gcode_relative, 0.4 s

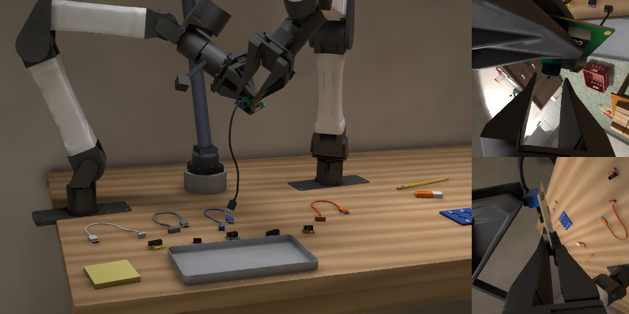R 262 -6 257, 60 61 -51, -43 -29 -85, 9. L 303 -38 273, 11 -72 -68, 62 58 -52, 32. Camera 1472 -577 501, -88 39 -26, 40 92 2

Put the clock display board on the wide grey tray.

T1 G91 G1 X0.0 Y0.0 Z0.0 A0.0 B0.0 C0.0 S0.0
T2 G91 G1 X-4.3 Y1.1 Z-8.1 A0.4 B-0.1 C1.3 S27.5
